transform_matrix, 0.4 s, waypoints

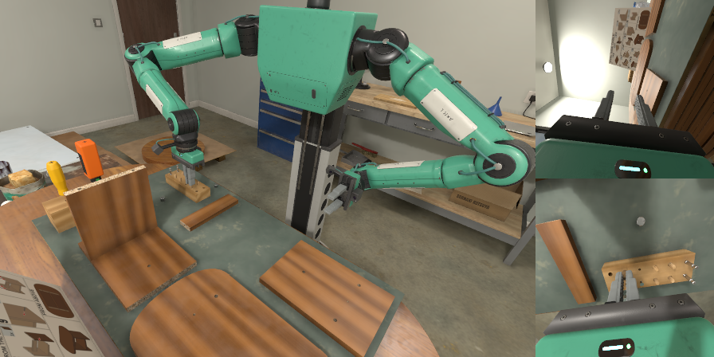R 462 -180 255, -1 0 -100, -8 -100 0, 6. L 330 266 304, 100 -9 0, 0 -1 -100, 40. Base. Camera 970 473 772, -71 -47 -53, -59 81 6
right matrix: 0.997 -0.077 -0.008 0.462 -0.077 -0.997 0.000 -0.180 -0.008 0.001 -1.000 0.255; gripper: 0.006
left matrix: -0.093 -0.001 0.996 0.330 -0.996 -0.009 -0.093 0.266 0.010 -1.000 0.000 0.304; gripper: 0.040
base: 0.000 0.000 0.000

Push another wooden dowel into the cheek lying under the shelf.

right matrix: 0.997 -0.077 -0.008 0.527 -0.077 -0.997 0.000 -0.143 -0.008 0.000 -1.000 0.376; gripper: 0.000
left matrix: -0.093 -0.001 0.996 0.330 -0.996 -0.010 -0.093 0.267 0.010 -1.000 0.000 0.304
